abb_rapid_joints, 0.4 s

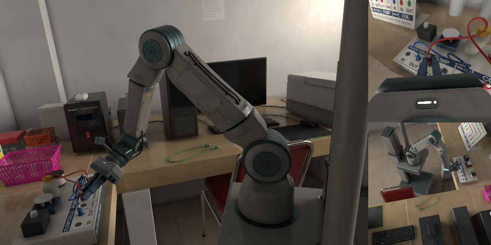R joints -2 36 -16 119 95 65 31, 579 82 83, 41 76 -50, 88 -48 0, 12. Torso joints 457. Base. Camera 69 629 486, 29 -91 -29, -96 -28 -8
MoveAbsJ [-1.8,36.2,-16.3,119.0,94.6,64.6,30.9], vmax, fine, tool0;
g_MoveTo 11.5;
Set_torso [457.2];
Set_base [0.0,0.0,0.0];

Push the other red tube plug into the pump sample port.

MoveAbsJ [-1.6,37.4,-15.9,118.8,95.4,64.6,29.8], vmax, fine, tool0;
g_MoveTo 0.0;
